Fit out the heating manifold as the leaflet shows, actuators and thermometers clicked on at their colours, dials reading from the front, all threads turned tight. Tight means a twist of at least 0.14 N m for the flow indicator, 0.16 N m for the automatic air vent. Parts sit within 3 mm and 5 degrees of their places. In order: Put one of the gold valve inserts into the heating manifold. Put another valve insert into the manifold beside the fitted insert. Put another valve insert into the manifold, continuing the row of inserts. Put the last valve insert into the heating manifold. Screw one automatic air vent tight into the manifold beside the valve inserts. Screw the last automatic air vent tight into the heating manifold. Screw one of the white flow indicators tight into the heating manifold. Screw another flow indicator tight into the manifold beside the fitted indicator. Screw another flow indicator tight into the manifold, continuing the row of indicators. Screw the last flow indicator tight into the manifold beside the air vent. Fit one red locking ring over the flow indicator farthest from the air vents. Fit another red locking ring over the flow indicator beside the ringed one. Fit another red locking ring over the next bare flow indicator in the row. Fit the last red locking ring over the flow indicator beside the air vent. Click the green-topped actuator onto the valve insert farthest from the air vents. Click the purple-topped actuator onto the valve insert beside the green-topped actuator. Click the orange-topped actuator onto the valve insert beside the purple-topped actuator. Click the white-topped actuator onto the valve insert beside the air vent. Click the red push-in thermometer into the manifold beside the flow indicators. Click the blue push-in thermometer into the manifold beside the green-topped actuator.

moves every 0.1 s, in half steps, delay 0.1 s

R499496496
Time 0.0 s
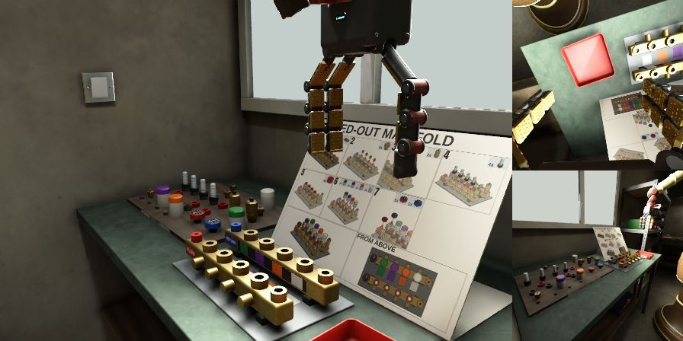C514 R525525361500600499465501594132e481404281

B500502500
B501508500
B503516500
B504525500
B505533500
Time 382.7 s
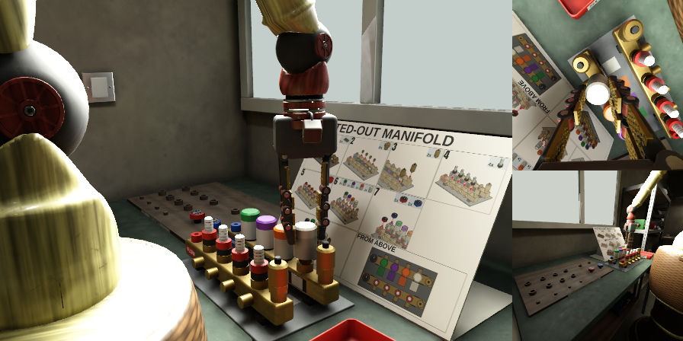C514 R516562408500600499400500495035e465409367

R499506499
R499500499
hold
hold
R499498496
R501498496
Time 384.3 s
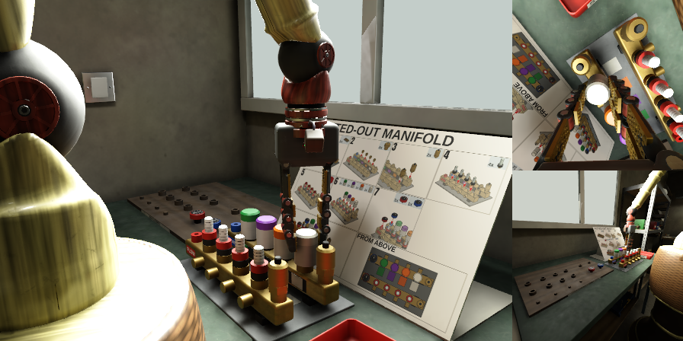C514 R516564408499600500400499495036e468411370

R496546499500500497500
hold
R493542499
R493532499
R493520499
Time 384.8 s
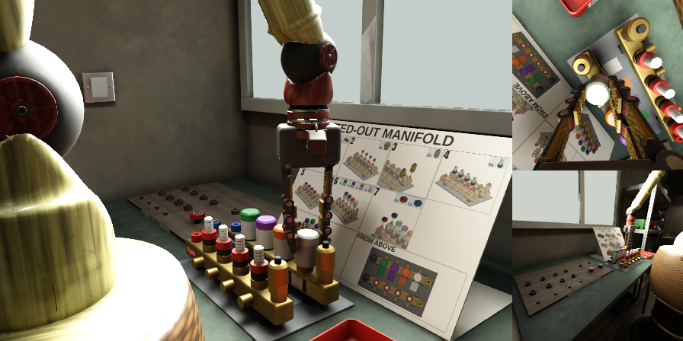C514 R516564408499600500400499494036e469411370

R493510499
R493504499
R493502499
hold
hold
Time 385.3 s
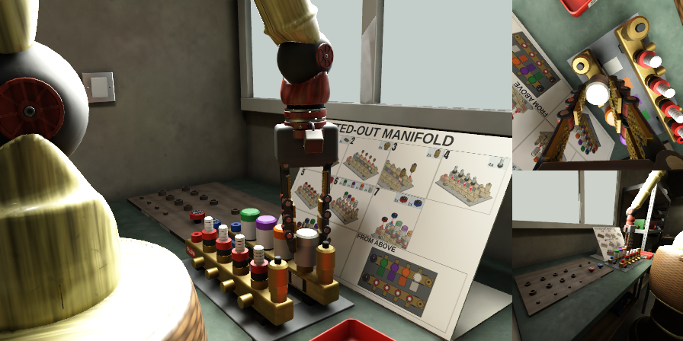C514 R516564408500600499400500494036e467411369

hold
R497508497
R499518499
R499524499
R499530499
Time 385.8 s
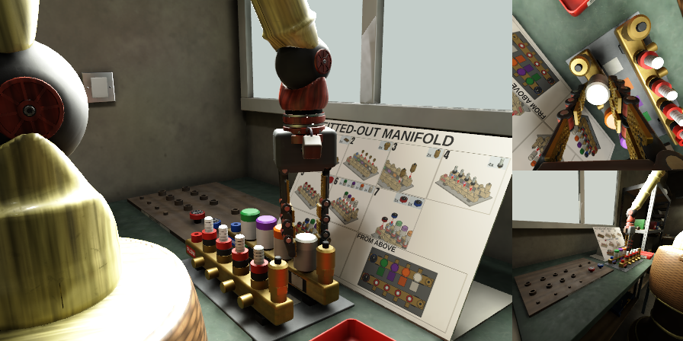C514 R516566408501600499400501495036e468411370

R499536499
R499538499
R500540497
R500536497
R500524497
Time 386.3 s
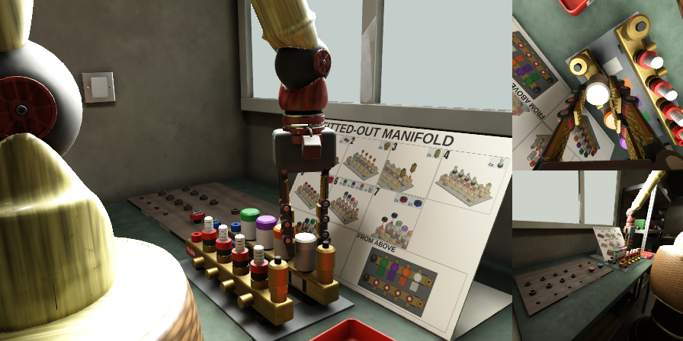C514 R516566408500600499400500494035e470412371

R500510497
R500500497
R500490497
R500488497
hold
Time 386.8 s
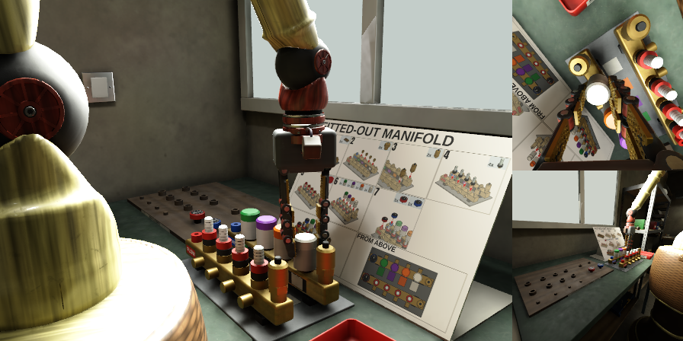C514 R516566408500600499400500494035e468411370

hold
R500488497501500501511
hold
hold
hold
R499498499
